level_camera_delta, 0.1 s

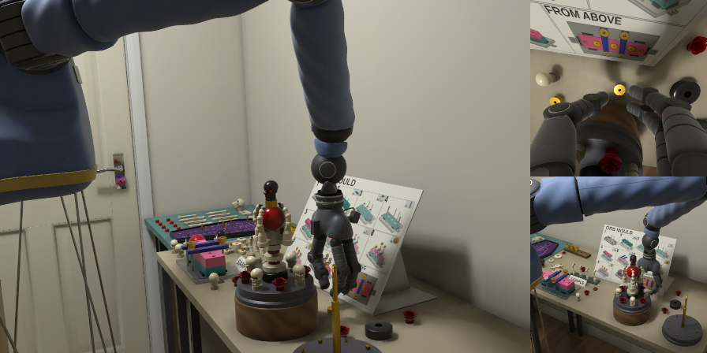R 128 435 1208, 0 100 0, 53 1 -85, 31, tips 0 -28 177, 15 26 178, -15 26 179. Base. Camera 505, -1 15 99, 100 5 0

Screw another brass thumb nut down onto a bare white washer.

R500504500500498500501t500500500i500500500m500500500 B500500500
